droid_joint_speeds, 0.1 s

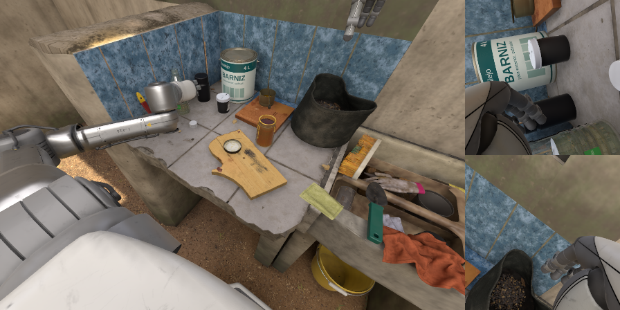R joints 117 27 -68 59 -101 91 -123, 659 108 384, 0 0 -100, 100 0 0, 104, tips 9 -10 133, 25 112 135, 7 113 135, -11 113 131. L joints -5 75 -7 122 5 -60 7, 563 606 101, 33 81 -48, -92 38 1, 82, tips 11 -4 135, 25 -102 136, 7 -103 135, -11 -102 131. Torso joints 678. Camera 120 48 496, 55 38 -74, 57 -82 0

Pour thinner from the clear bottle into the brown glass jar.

[0.00, 0.00, 0.00, 0.00, 0.00, 0.00, 0.00, 0.00, 0.000, 0.000, 0.000, 0.000, 0.000, 0.000, 0.000, 0.000, 0.000, 0.000, 0.000, 0.000, -0.01, -0.04, 0.00, -0.22, -0.02, 0.21, -0.04, 0.22, 0.000, 0.000, 0.000, 0.000, 0.000, 0.000, 0.000, -0.025, 0.000, 0.000, 0.000, 0.000, 0.000]
